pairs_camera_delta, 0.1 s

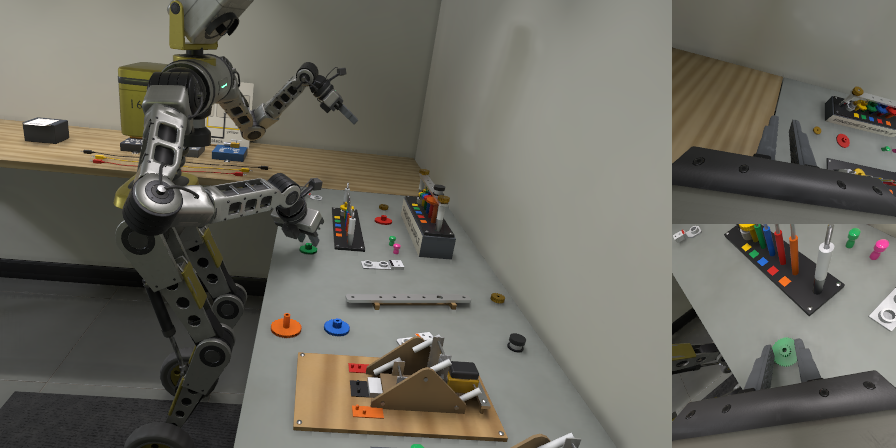R -69 37 1232, 22 52 82, 88 25 -40, 30. L 58 -347 1637, 72 63 30, 6 38 -92, 17. Base. Camera 535, 10 -92 -37

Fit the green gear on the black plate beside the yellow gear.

R: position x=+1 y=+8 z=+8 | L: position x=+0 y=+0 z=+0 | base forward=+0 left=+0 turn_left=+0.0
